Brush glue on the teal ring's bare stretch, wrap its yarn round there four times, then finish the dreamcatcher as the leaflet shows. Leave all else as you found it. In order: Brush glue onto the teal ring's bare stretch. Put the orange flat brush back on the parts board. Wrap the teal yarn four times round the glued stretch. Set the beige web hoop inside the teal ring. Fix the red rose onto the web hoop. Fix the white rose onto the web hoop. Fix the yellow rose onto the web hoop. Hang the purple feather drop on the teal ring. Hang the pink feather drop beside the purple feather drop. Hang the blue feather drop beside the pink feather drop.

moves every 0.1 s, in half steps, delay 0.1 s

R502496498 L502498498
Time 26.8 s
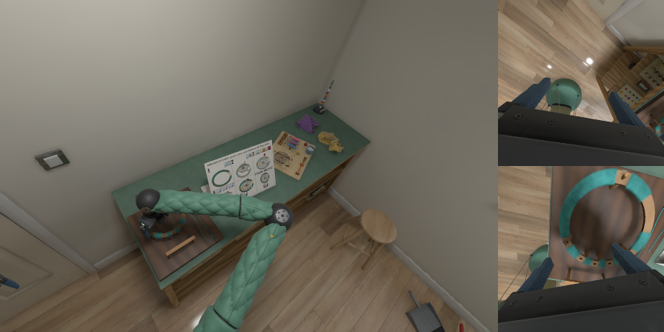C550 R437753359500600500545500589110e563701351 L342729277500600500545500589110e312717163

L502496498
R502490498e491504509 L502490498e501498508
R502484498e491496509 L501484496e501490508
R501476496e491490509 L501478496e501484508
R501472496e491486509 L499472496e501480508
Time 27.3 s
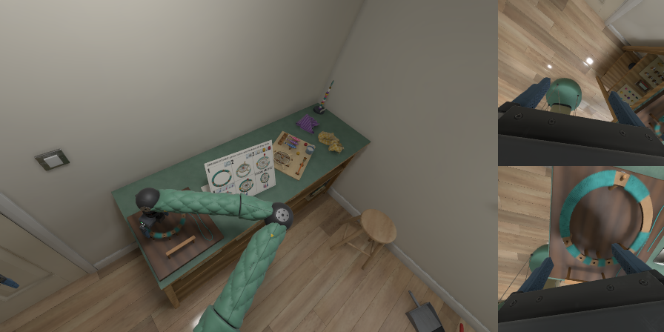C550 R437751359500600500545500589110e563699351 L342727277500600500545500589110e312715163

R502464498e491480509 L500464498e501472510
R502458498e491474509 L502458498e501466510
R502452498e489470510 L502454498e501462510
R502448498e489470510 L502448498e501458510
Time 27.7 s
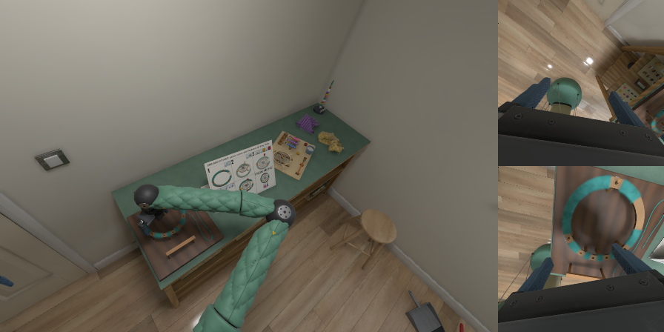C550 R437744359500600500545500589110e563692351 L342720277500600500545500589110e312709163

R501446496e489470510 L501446496e503458510
R501452496e489474510 L501452496e501462510
R502458498e489476510 L502460498e501466510
R502460498e491474509 L502462498e501468510
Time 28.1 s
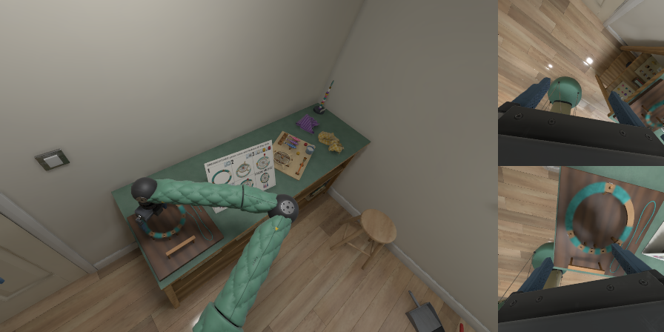C550 R437734359500600500545500589110e563683351 L342710277500600500545500589110e312699163

R502460498e491474509 L502460498e501468510
R502456498e489474510 L501456496e501464510
R501458496e489476510 L501458496e501466510
R501462496e489476510 L501464496e501470510
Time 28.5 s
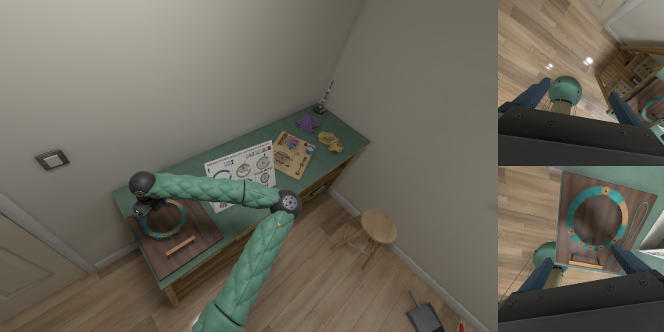C550 R437725359500600500545500589110e563675351 L342701277500600500545500589110e312691163

R504464497e491478509 L502464498e501472510
R502462498e492478511 L500462498e501470510
R502460498e490474512 L502460498e501466510
R501456496e489470510 L501456496e501464510
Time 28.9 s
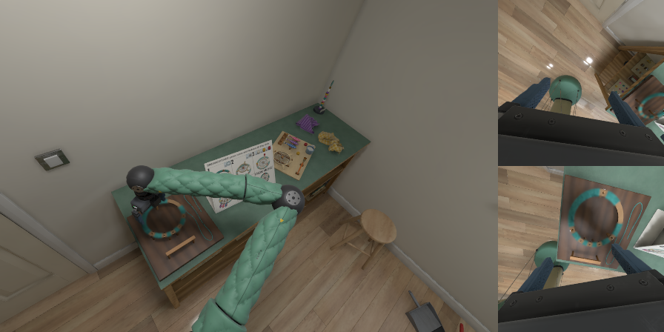C550 R437717359500600500545500589110e563667351 L342694277500600500545500589110e312683163

R501454496e489472510 L501456496e501464510
R501456496e490474512 L501456496e501464510
R502456498e490472512 L501456496e501462510
R502456498e489470510 L502456498e501462510
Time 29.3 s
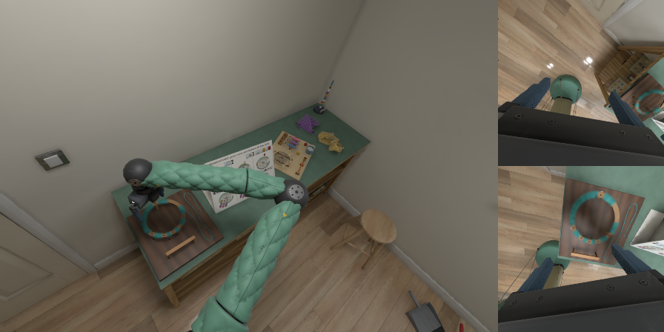C550 R437709359500600500545500589110e563658351 L342685277500600500545500589110e312674163

R502456498e489472510 L502456498e501464510
R503458495e490476512 L501460496e501466510
R501456496e490472512 L501458496e501464510
R502454498e489468510 L501454496e501462510
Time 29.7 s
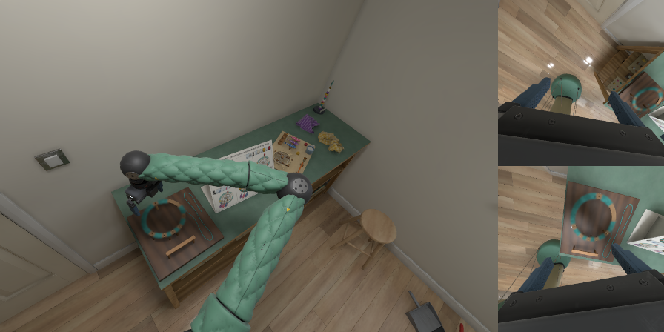C550 R437700359500600500545500589110e563649351 L342676277500600500545500589110e312665163

R502454498e489472510 L501454496e502462512
R501458496e490476512 L502458498e502466512
R501458496e490474512 L502458498e502464512
R504456497e490472512 L502456498e501462510
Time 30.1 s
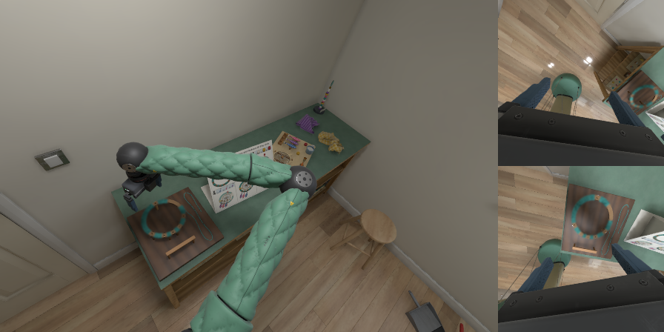C550 R437691359500600500545500589110e563640351 L342667277500600500545500589110e312656163

R504452497e490470512 L501454496e501462510
R501452496e488470512 L501454496e501462510
R501454496e488470512 L501454496e501460510
R501452496e488470512 L501452496e502458512
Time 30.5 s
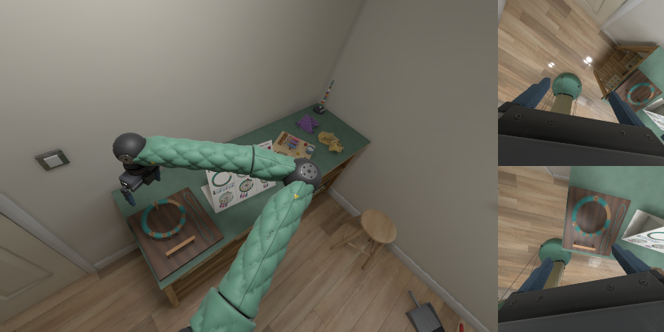C550 R437681359500600500545500589110e563631351 L342658277500600500545500589110e312647163

R501450496e488470512 L501452496e502460512
R502450498e488468512 L501450496e502460512
R504454497e490468512 L501454496e502460512
R503454495e490470512 L502454498e502460512
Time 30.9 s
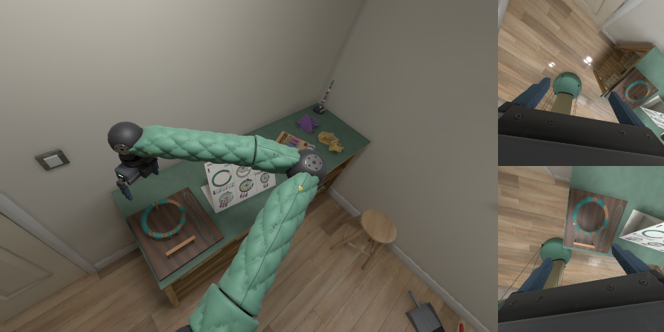C550 R437672359500600500545500589110e563621351 L342648277500600500545500589110e312637163

R501452496e488470512 L502452498e502458512
R501452496e488470512 L501452496e502460512
R502452498e488470512 L501454496e501460510
R501458496e488472512 L501458496e501464510
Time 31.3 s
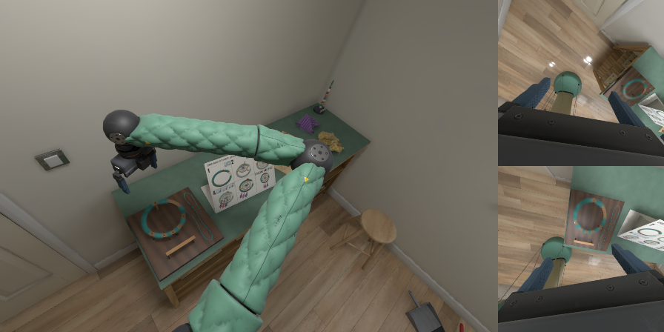C550 R437662359500600500545500589110e564611351 L342638277500600500545500589110e312627163

R501464496e488474512 L501464496e501468510
R503470495e488480512 L501470496e501474510
R504476497e488490512 L501478496e502482512
R502482498e488500512 L501484496e502490512
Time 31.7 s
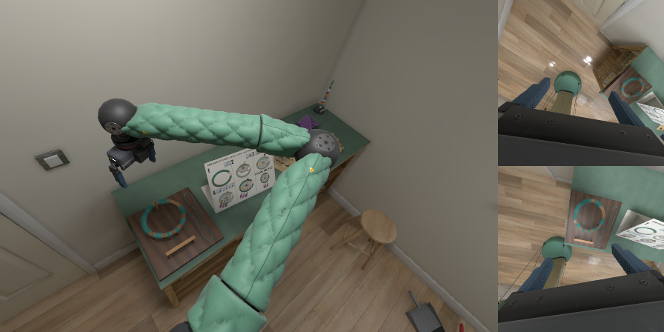C550 R437655359500600500545500589110e564602351 L342631277500600500545500589110e312619162

hold
R501494496
L501494496
hold
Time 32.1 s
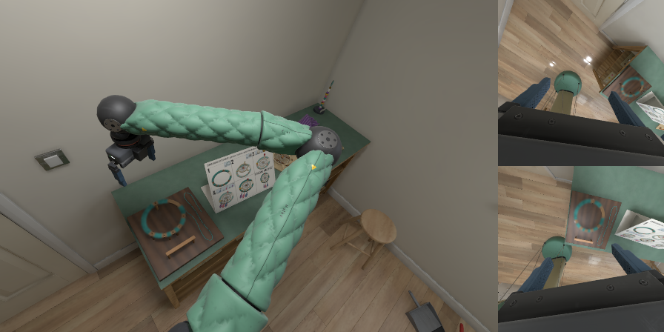C550 R437653359500600500545500589110e564601351 L342629277500600500545500589110e312617162

hold
hold
R503490495e488510514 L501492496e502498514
R501476496e488496514 L502478498e502484514
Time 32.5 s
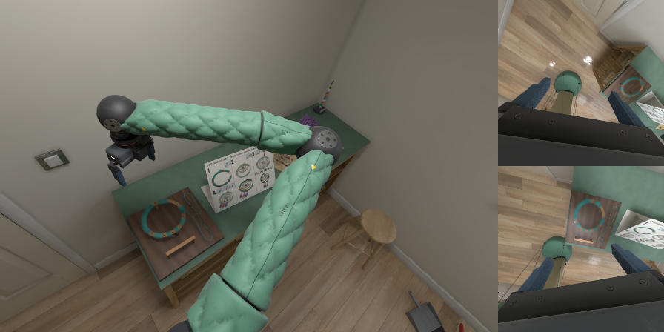C550 R437653359500600500545500589110e564600351 L342629277500600500545500589110e312617162

R502460498e486478512 L502460498e502468514
R504450497e488474512 L501450496e504460512
R503446495e486476512 L503446493e504458514
R501452496e486480514 L503452493e504464514
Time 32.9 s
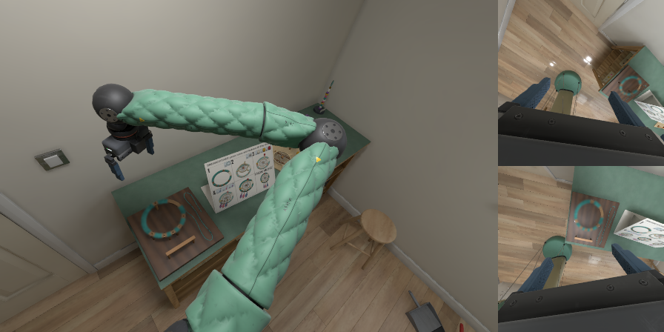C550 R437644359500600500545500589110e564594351 L342620278500600500545500589110e312610162

R501462496e486482514 L501462496e502470514
R501472496e488480514 L500474498e502474512
hold
hold
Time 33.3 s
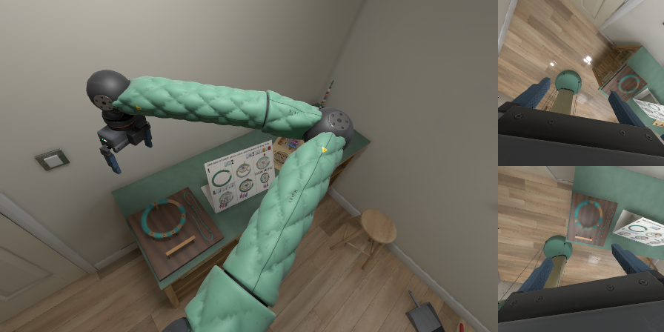C550 R437637359500600500545500589110e564586351 L342614277500600500545500589110e312602162

hold
hold
hold
R503496495
L503498495502498498500
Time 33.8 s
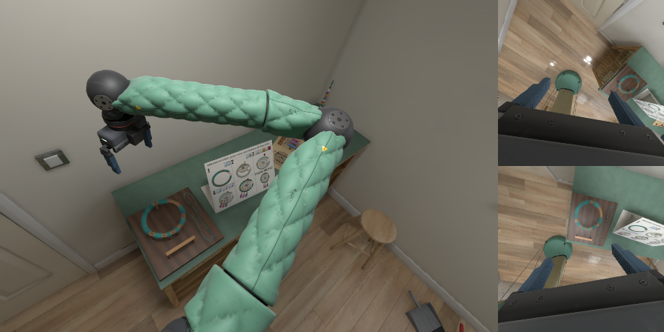C550 R437638359500600500545500589110e564585351 L342614278500600500545500589110e312602162

L503502495503494495500e501504508
L503508493503492493500
L503510491504488489500e497508492
L505514491506482483500e496506486
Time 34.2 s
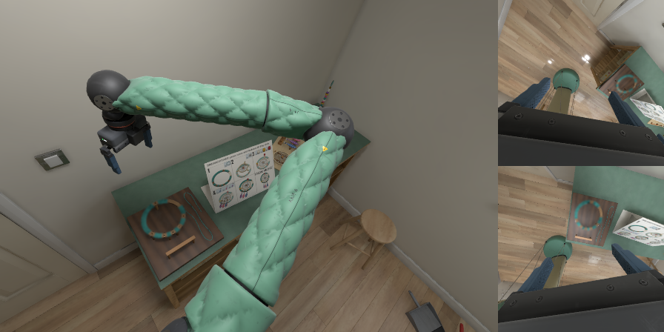C550 R437638359500600500545500589110e564585351 L343615277503600501541498591110e311603161

L506516489507478479500e495506481
L506520489507474477500e492516475
L506518489506468473500e491518469
L510518488507462469500e492516463
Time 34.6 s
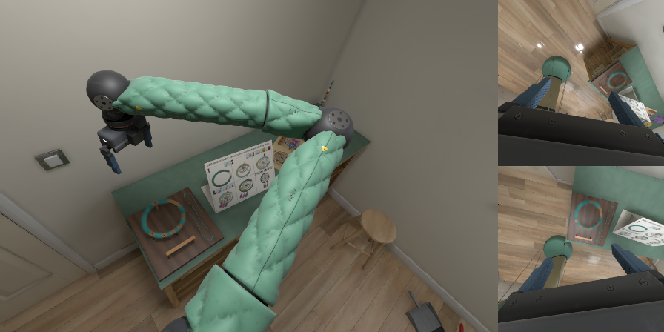C550 R437638359500600500545500589110e564585351 L344620276517598507525489596110e310604154

L510518486507458463500e493516455
L508516487504454457500e493520453
L504510485501450453500e494518448
L502508486499446450500e495518440
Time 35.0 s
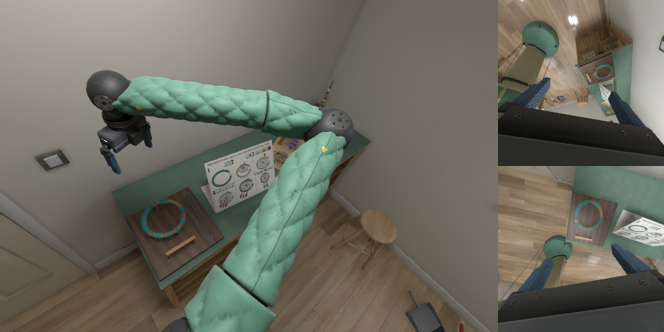C550 R437638359500600500545500589110e564585351 L345624274539590520489483598110e308607141

L496504484495440442500e496522434
L488498486493436436500e498524432
L478496485490432431500e500532431
L467492485487432429500e503528427
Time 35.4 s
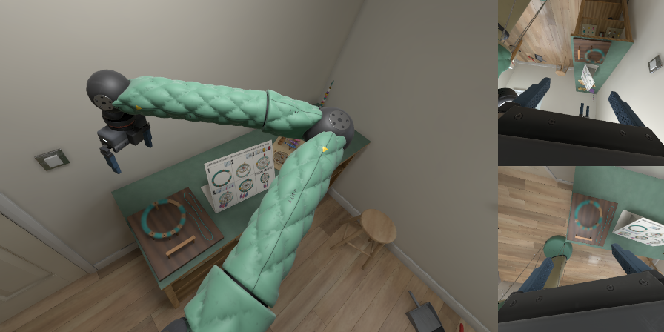C550 R437638359500600499545500589110e564585351 L344626272560570540444501583110e307610125

L453490483484430421500e507526422
L436492479484428418500e510530420
L420496476483426412500e514526419
L406502467482428408500e518528416
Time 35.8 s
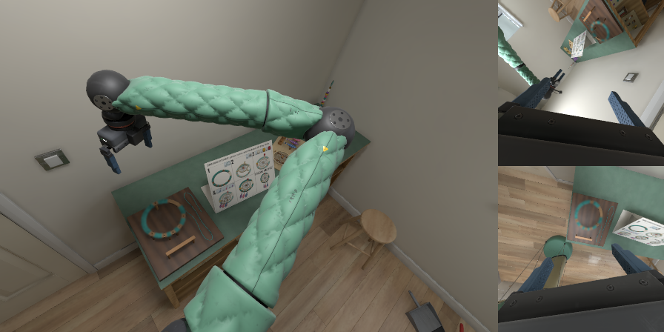C550 R437638359500600499545500589110e564585351 L334625269563539567424549542110e309615105

Re484514515 L391510458482428406500e520528418
Re486514514 L379524447483428401500e524526420
L371538434485428399500
L365552419487428399500
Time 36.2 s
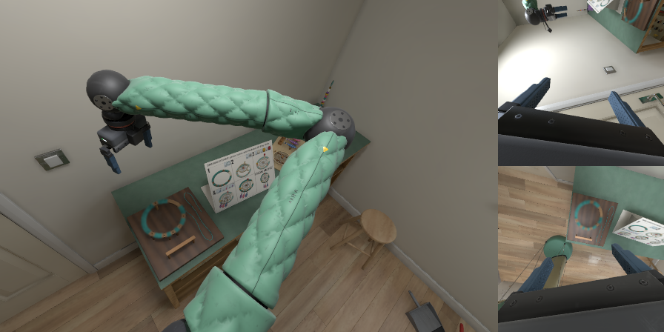C550 R437638359500600500545500589110e564585351 L310628261537513592467595499110e315619085

L369566406491430402500
L370582390495430402500
L382596376498430403500
L393608362498428405500
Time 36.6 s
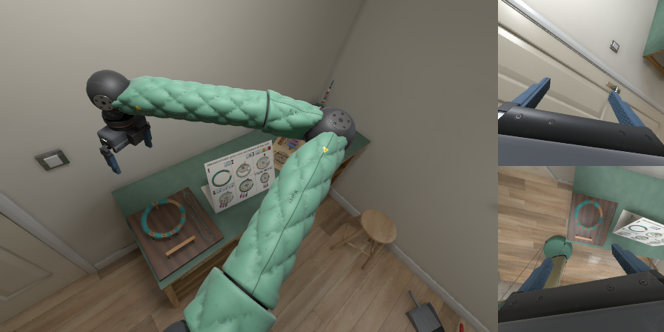C550 R437638359500600500545500589110e564585351 L281642241491509599546589496110e323623066

L409616354501428411500
L431620347504428417500e542512441
Re486512512 L450624340504428420500e542504445
L468620339505430424500e541500449
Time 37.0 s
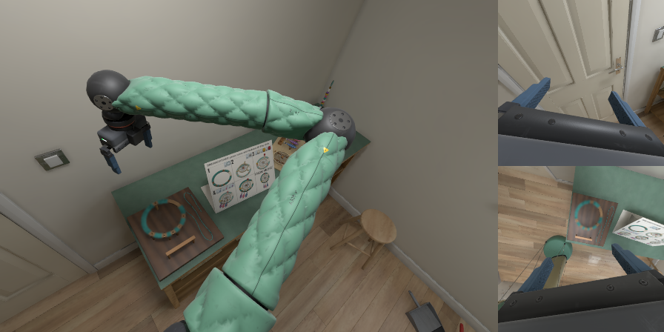C550 R437638359500600500545500589110e564585351 L261668210453529583585540534110e334626049

L487620344504432431500e540506454
L504606354503436441500e537504460
L518600360502440445500e535504464
Re488518514 L527588371501444451500e532502469
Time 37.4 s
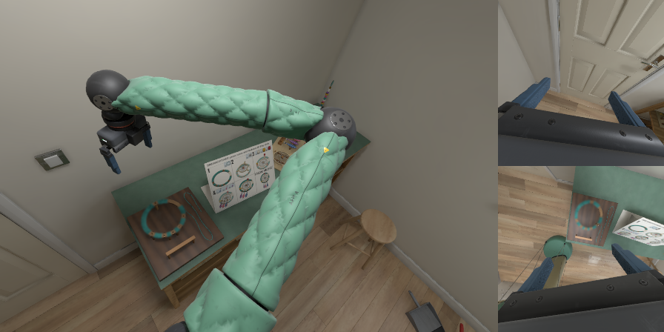C550 R437638359500600500545500589110e564585351 L257695175438556556565495576110e345627036

L535578384500448458500e527502476
L539568397499452464500e523500478
L541556411497458468500
L539546423498464472500
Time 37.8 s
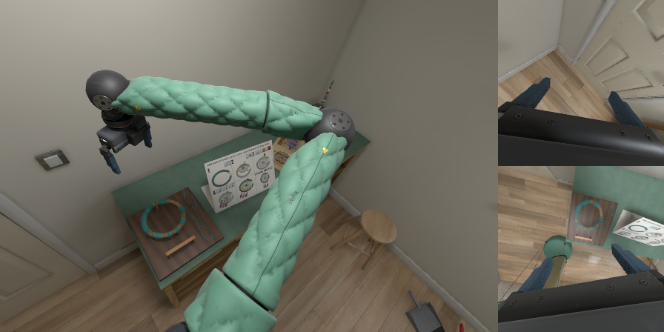C550 R437638359500600500545500589110e563586351 L264713149443576532524479595110e354627028

L534534440499472480500
L529526453498478484500
L523518466498484488500
L515508482499492492500
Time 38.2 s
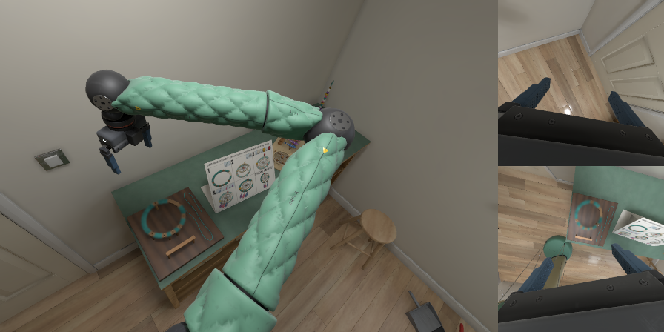C550 R437638359500600500545500589110e563586351 L272722134451585518498478598110e359628024

L507502491
hold
hold
hold
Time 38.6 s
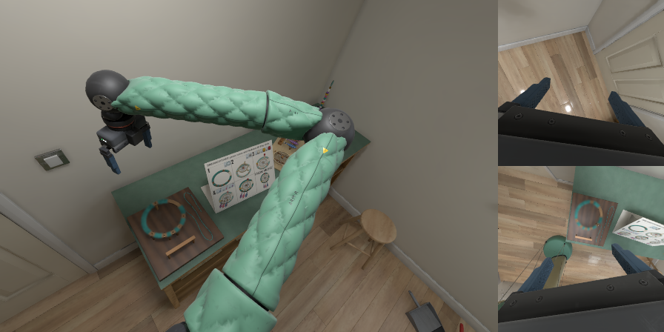C550 R437638359500600500545500589110e563586351 L273724132454587516494479597110e360628023

hold
L504496499
L504494499
hold
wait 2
